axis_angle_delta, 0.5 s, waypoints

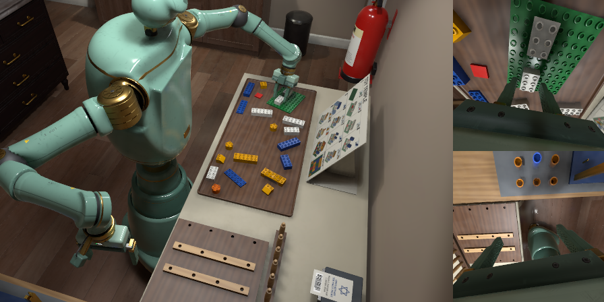R 158 -562 225, 0 0 -100, -99 -17 0, 110. L 432 479 43, -8 -26 -96, 94 -35 1, 45. Base. Camera 546 -927 1091, -18 68 -72, 96 28 2

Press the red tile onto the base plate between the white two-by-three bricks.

right position: 0.0 0.0 0.0
left position: -7.6 1.6 2.4; rotation: 0.95 -0.25 0.19 10.9
base: 0.0 0.0 0.0
